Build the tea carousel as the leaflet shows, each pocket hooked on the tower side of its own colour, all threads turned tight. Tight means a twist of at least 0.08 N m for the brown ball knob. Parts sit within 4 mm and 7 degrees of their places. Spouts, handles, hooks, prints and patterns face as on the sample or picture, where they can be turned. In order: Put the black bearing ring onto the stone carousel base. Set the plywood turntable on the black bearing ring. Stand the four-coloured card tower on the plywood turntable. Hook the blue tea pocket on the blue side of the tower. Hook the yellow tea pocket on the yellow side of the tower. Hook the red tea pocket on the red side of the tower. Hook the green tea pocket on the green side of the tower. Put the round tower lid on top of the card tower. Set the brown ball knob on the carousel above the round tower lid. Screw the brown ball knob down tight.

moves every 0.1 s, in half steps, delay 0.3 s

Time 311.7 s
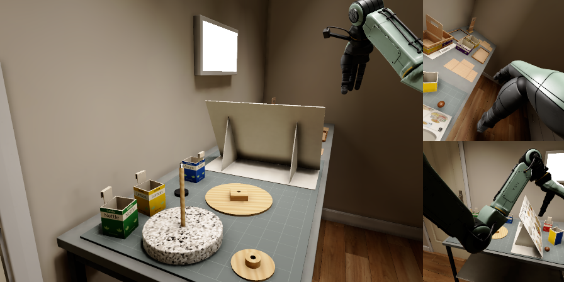C515 R623515485498600506549496587115t519487648i527625649m505626650r484626645e645513394

hold
Rm500498500
Ri497500500m500477498r500488501
Ri495500500m501448482r500451492
Ri493500499m502435455r502430465
Rm502452449r503439438
Rm502479463r504471444
Rm501495485
Rm501498492
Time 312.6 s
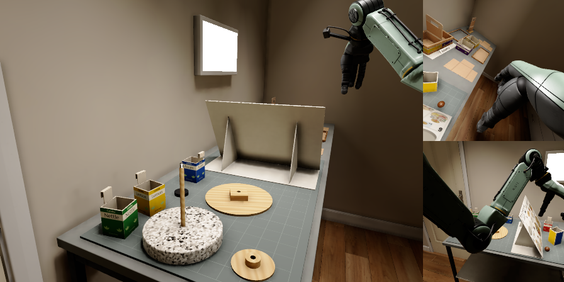C515 R623515485498600506549496587087t519487648i521622649m506563620r484564625e645513394

Ri500501500m500500494
R492502497t500503501i500497500m500500496r500500499
R483506493t500507501i500494500
R464510482500498500500t500510501i500491500
R443514470502496501500t500511500i500490500
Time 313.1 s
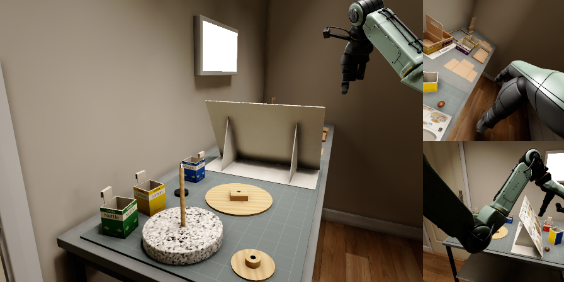C515 R622516485498600506549496587080t520487647i520621650m508552590r487548581e645513394

R427512455501492503500t500510500i500490500
R421508438501486506500t500510500i500489498
R421502428501482506500t500510500i500489492
R423500425501482506500t500510496i501489487
R423500425500482507500t500511489i500496492
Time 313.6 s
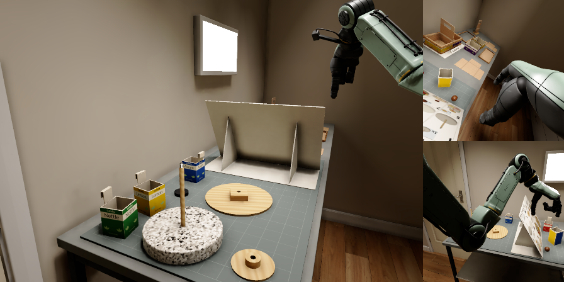C515 R608518476497600507545496589058t520502649i520606650m508552590r487548580e642514389

R423502425500480507500t501511484i500497492
R422502427500480507500t502508488i500499497
R421502428500482507500t500506501i502492493m500500498r500500498
R422502427500482507500t499499502i500499498m500500499r499500500
R422502427500480507500t500500498i500500501
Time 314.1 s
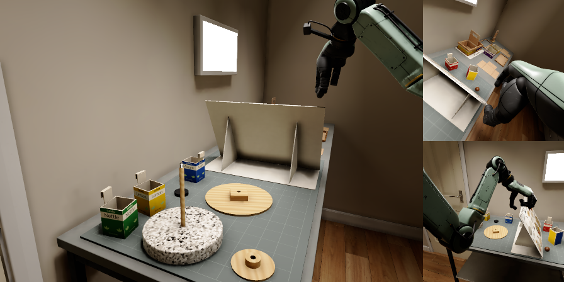C515 R586519455490599507528496596034t521520636i520593637m508552590r487548580e639517378

R423500428497480508500t500505495i500498502m500500499r500500499
R423500428497480508500t501510495i501491499m500500496r500500496
R422500427500480507500
R422500427500482507500i501495498m500500496r500500496
R423500425497482508500t500492500i500507498m500500504r500500503
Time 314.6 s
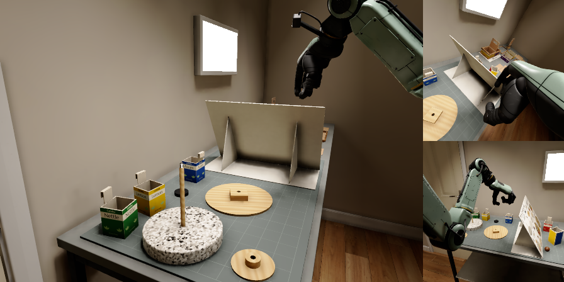C515 R564519434483598505510497599027t521524633i521589635m508552588r486548579e635518370

R423502428497480508500t500493497i499507497r500500504
R423502428497480508500t500492499i499508500
R423500428497482508500
R422500427497482508500
R422500427497480508500
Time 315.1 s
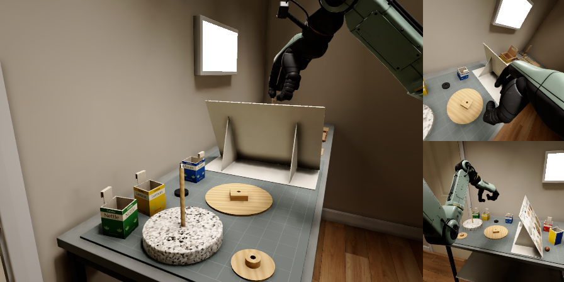C515 R542520413477597500492498600027t521524630i522588631m508552589r486548579e629517363

R422502430498480506500
R426506432498484506500
R436508441497490505500
R451510454498494503500
R469508471
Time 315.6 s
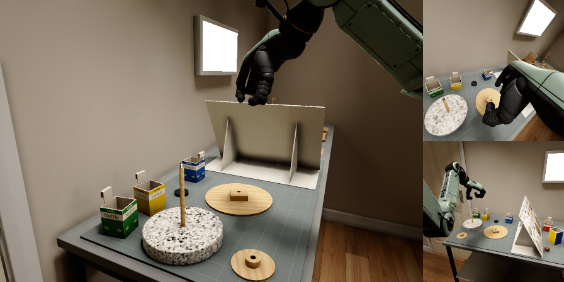C515 R520520393472596494475499597031t522522630i521591632m508553589r486548579e621513358

R485506487499498502500
R495502497
hold
hold
hold
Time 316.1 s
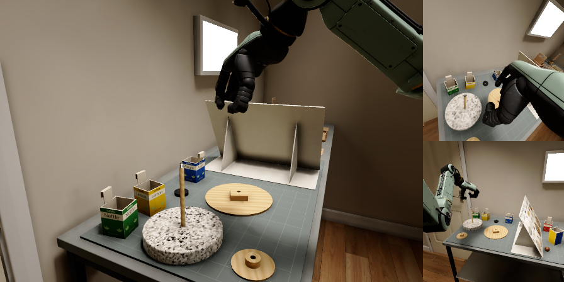C515 R510522383470595492471499596031t522522630i521591632m508553589r486548579e615510354

R500506500e500506500
R499516502e500516500
R499526502e500526500
R500534500e500536500
R500544500e503542499
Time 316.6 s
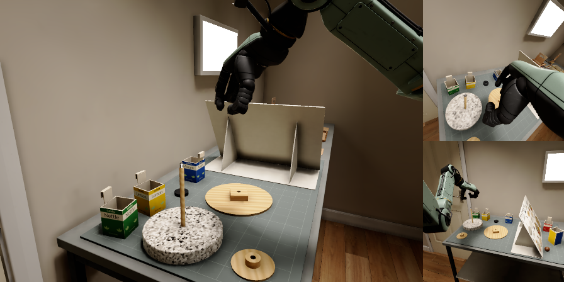C515 R510523383470595491471499596031t522522630i521591632m508553589r486548579e615511354

R500552500e506544499
R500546500e503542499
R500542500e501542498
R500540500e500542500
R500540500e500542500
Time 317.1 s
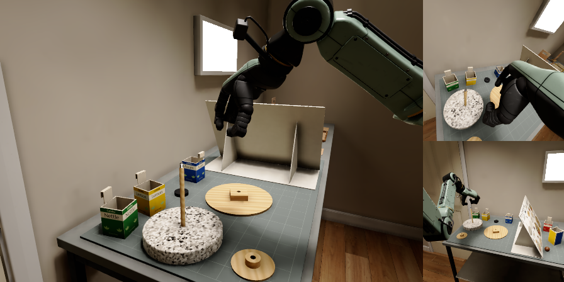C515 R510535383470595491471499596031t522522630i521591632m508553589r486548579e616521354

R500540500e500542500
R500540500e500542500
R502542501e501542498
R500538500e500540500
R500538500e500540500
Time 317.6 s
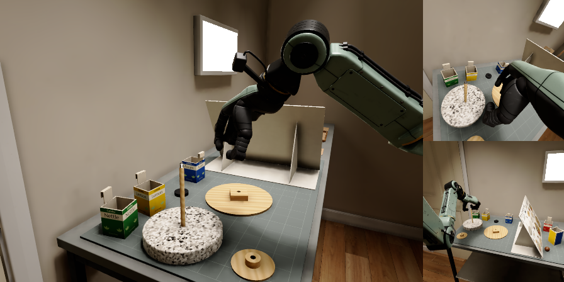C515 R510547383470595491471499596031t522522630i521591632m508553589r486548579e616532354

R500540500e500540500
R500542500e501540498
R500540500e501540498
R500536500e500540500
R500536500e500540500
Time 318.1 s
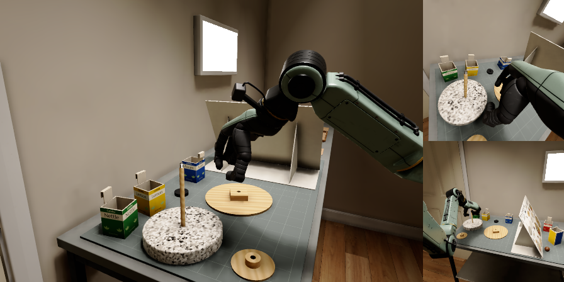C515 R510558383470595491471499596031t522522630i521591632m508553589r486548579e616544354

R500540500e500540500
R500540500e501540498
R500538500e500540500
R500532500e497540501
R502522501e496532499
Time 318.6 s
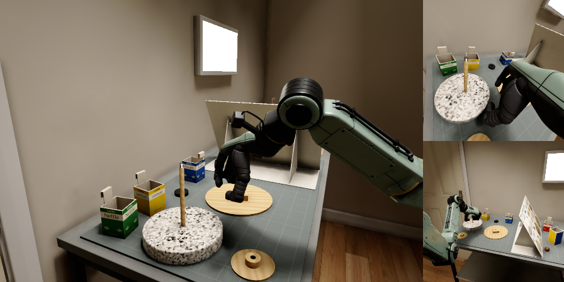C515 R510569383470595491471499596031t522522630i521591632m508553589r486548579e616555354

R500510500e497518501
R500502500
hold
hold
hold
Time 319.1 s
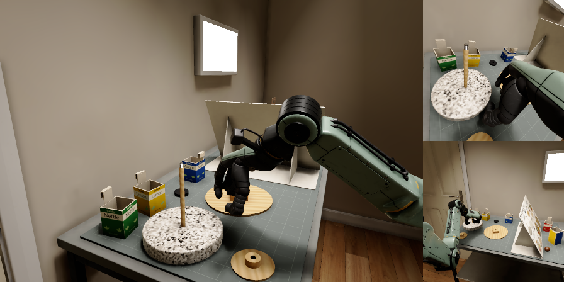C515 R510575383470595491471499596031t522522630i521591632m508553589r486548579e615564354

R500502500
B502500497
B506500487
B512500473
R499504504 B517499461
R498504506 B522499452
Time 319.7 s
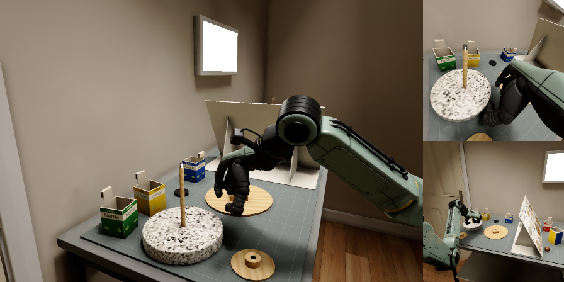C515 R510575384470595492471499596031t522522630i521591632m508553589r486548579e615564355

R499500504 B525499448
B525499446
B524499447
B522499452
B518499461
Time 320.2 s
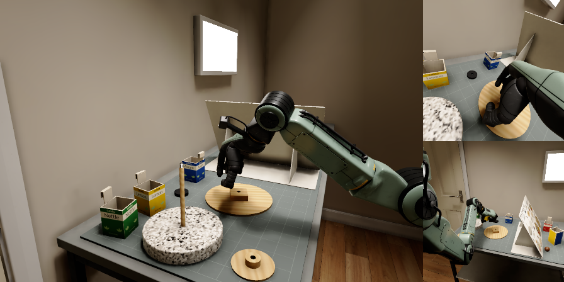C515 R510576421469595497488499599031t522522630i521591632m508553589r486548579e610564371

B513499473
B507500487
R499498494
hold
hold
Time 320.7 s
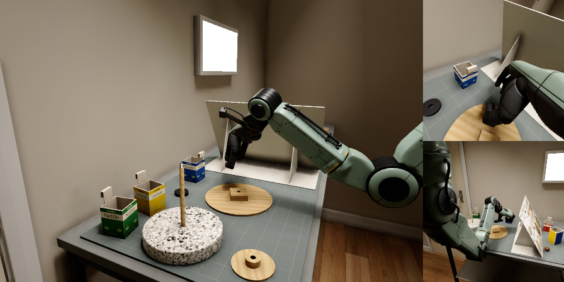C515 R516576452469595501503500600031t522522630i521591632m508553589r486548579e607564390

hold
R497500501
R491494496
R480490486
R462496471499496502500
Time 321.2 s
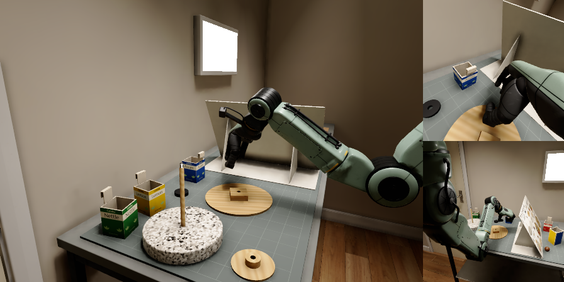C515 R516576452469595502503499600031t522522630i521591632m508553589r486548579e607564390

R443504459501490503500
R430508447499486504500
R422514441499484504500
R415520454498484506500
R414526473498484506500
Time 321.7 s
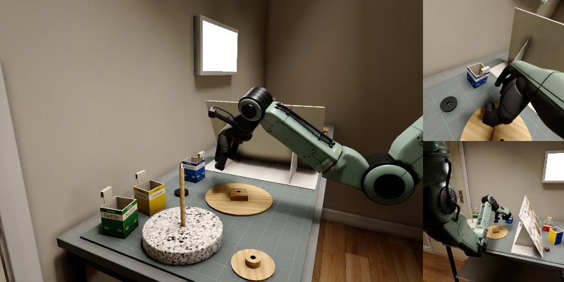C515 R506575444468595500498499600031t522522630i521591632m508553589r486548579e602562389

R429526490498486506500
R450524499498490506500
R474516502
R492508502
R502504501502500501500
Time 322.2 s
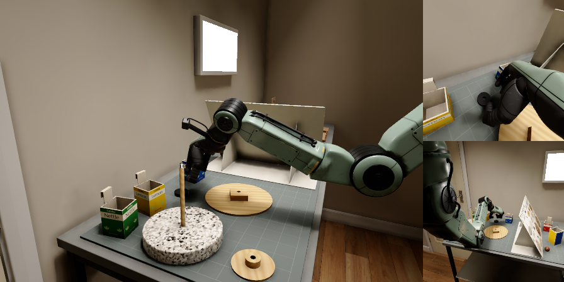C515 R484581435465593494484501599031t522522630i521591632m508553589r486548579e593555387

R502502501
hold
hold
R499508502
R496520502
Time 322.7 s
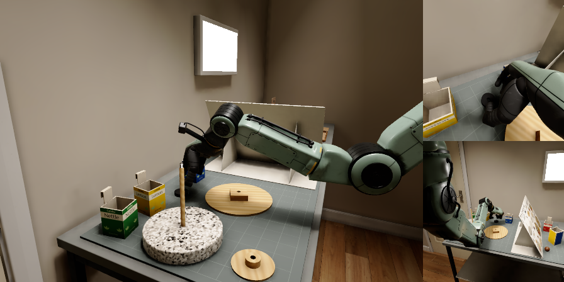C515 R482583435463593494483500599031t522522630i521591632m508553589r486548579e592554387

R494532501
R493540500
R490542500
R491538499
R496524499
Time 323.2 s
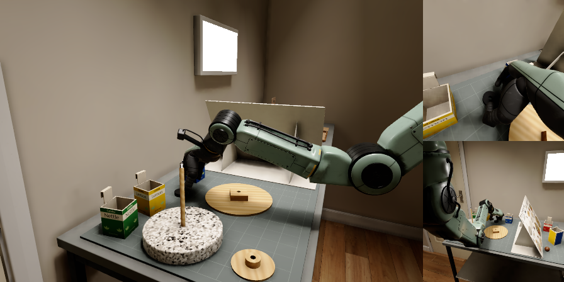C515 R481589435463593494483500598031t522522630i521591632m508553589r486548579e592555387

R500510500
R500506500
hold
hold
R500504500
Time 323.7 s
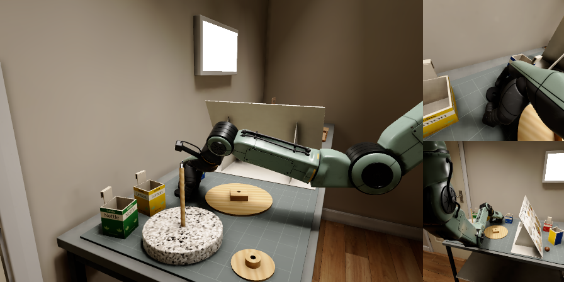C515 R479595435463593494483500599031t522522630i522591632m508553589r486548579e592554387

R500500500t500502499i500498499
Rt501505498i501495498
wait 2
Rt500502500i501495500
Rt500504500
Rt500499500i499500500
Rt500502499i500499499m500500499
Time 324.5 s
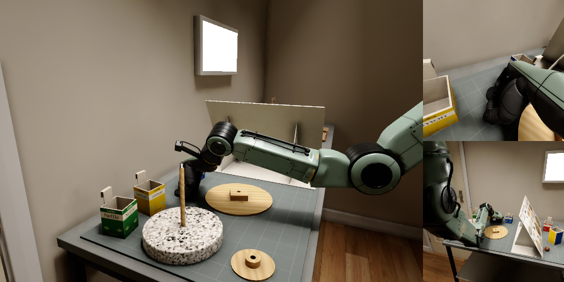C515 R479595435463593494483500599024t522526628i522586630m508553589r486548579e592554387

Rt500504499i500497499m500500496r500500497
Rt500506498i501495498
Rt500504499m500500496r500500496
Rt501506499i501494498m500500496r500500497
Rm500500496r500500497
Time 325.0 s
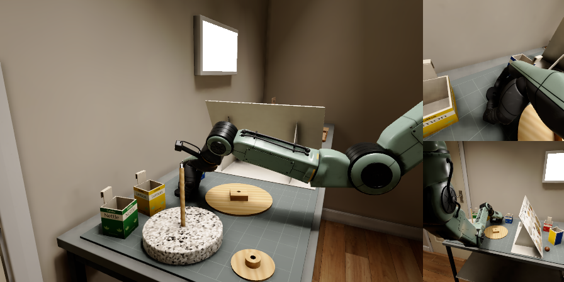C515 R479595435463593494483500599022t522527628i522585630m508553588r486548579e592554387

Rm500500496r500501497
Rm500500496r500501497
R500498500
R501488498m500500497r500501497
R501474496t500506498m500501497r500501497
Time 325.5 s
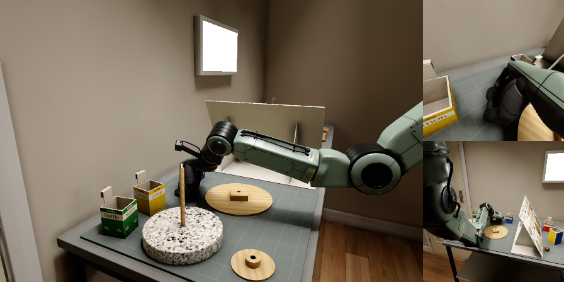C515 R479595435463593494483500599021t523528629i523584630m508553581r486549573e592554387

R503454478
R507436458r500501498
R509426441500500500500
R510420432
R511420427
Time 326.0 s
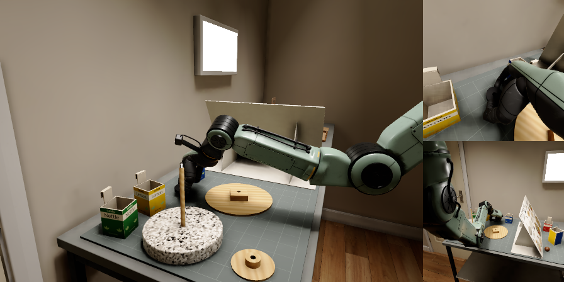C515 R480589433463593494483500599022t523528629i523584630m508554576r486550569e592554386

R512420426498500499500
R512418426
R511418425
R509420424
R508426421498500499500
